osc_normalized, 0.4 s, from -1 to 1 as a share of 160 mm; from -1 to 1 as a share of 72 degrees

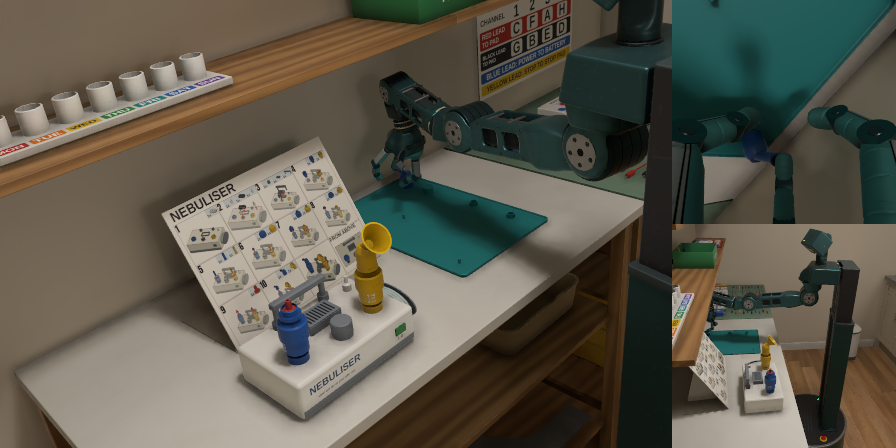R 734 -18 82, 49 7 -87, 83 26 49, 51, tips 0 -34 152, 29 17 152, -29 17 153. Base. Camera -641 886 827, 78 -41 -47, -52 -84 -13

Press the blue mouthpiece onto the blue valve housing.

[0.045, -0.096, 0.067, 0.141, -0.013, -0.415, 0.30, 0.000, 0.000, 0.000, 0.000, 0.000, 0.000, 0.000, 0.000, 0.000, 0.000, 0.000, 0.000]
